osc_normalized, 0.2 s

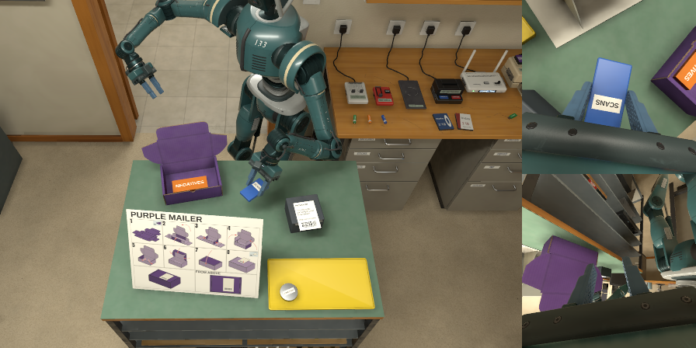R 421 -241 1030, -11 74 -66, -88 -38 -27, 40. L 408 373 1015, 48 1 -88, 2 -100 0, 51. Base. Camera 971 1011 2269, -40 -43 -81, -76 65 2

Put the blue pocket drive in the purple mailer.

[0.000, 0.000, 0.000, 0.000, 0.000, 0.000, 0.28, 0.116, -0.270, -0.019, -0.005, 0.000, -0.157, 0.31, 0.000, 0.000, 0.000]
